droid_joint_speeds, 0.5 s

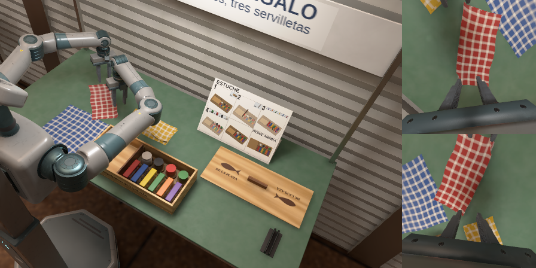R joints 83 8 -83 74 88 -93 4, 646 41 75, -10 6 -99, 87 -48 -12, 45. L joints 94 23 -104 60 100 -87 -84, 749 229 75, -9 6 -99, -87 48 11, 45. Torso joints 696. Base. Camera -308 -882 1390, 59 26 -77, 49 -87 8

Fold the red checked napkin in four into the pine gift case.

[0.04, -0.18, -0.05, -0.31, -0.06, -0.02, -0.83, 0.65, 0.07, 0.28, -0.06, 0.54, 0.01, 0.15, 0.96, 0.65, -0.004, 0.000, 0.000, 0.000]
